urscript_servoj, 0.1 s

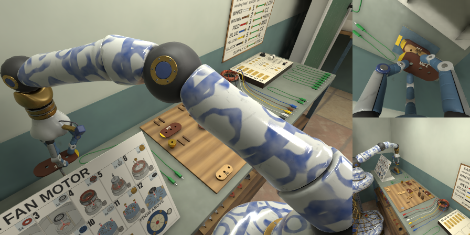R joints 4 62 38 50 -32 76 -55, 674 120 176, 0 2 -100, 19 98 2, 36, tips 0 -14 147, 29 14 150, -29 13 149. Torso joints 585. Base. Camera 201 234 632, 44 -62 -65, -81 -58 0
servoj([0.0735, 1.0896, 0.6547, 0.8681, -0.5670, 1.3204, -0.9602])
rq_move(190)
set_thumb([0.000, -0.014, 0.147])
set_index([0.029, 0.014, 0.150])
set_middle([-0.029, 0.013, 0.149])
set_torso([0.585])
set_base([0.000, 0.000, 0.0000])

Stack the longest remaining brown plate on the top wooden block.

servoj([0.0737, 1.0920, 0.6531, 0.8749, -0.5678, 1.3063, -0.9561])
rq_move(217)
set_index([0.017, 0.011, 0.147])
set_middle([-0.018, 0.012, 0.146])
